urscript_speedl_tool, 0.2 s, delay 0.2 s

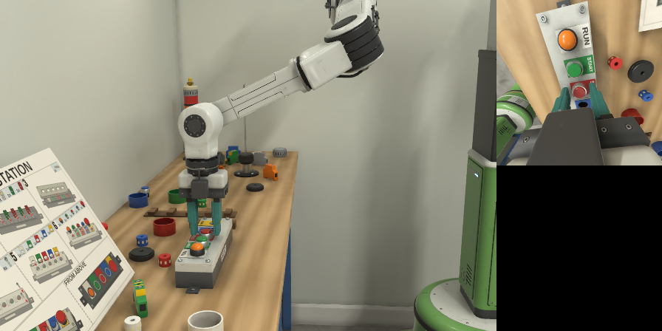R -100 384 1046, 0 100 0, -99 0 12, 38. Base. Camera 459, -1 23 97, 100 3 0

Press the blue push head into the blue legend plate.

speedl(in_tool([-0.114, 0.061, -0.086, -0.01, 0.05, 0.34]), a=5)
rq_move(140)
set_base([0.000, 0.000, 0.00])
